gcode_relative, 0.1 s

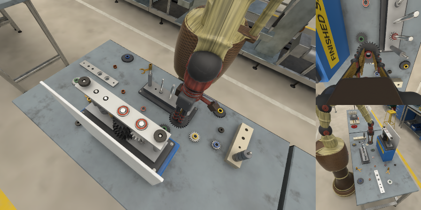R 549 122 158, 0 0 -100, -100 0 0, 25. Base. Camera 839 164 675, -46 -24 -86, -58 81 8

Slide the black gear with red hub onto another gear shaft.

G91 G1 X-10.2 Y-19.8 Z7.4 A0.0 B0.0 C0.0 S0.2
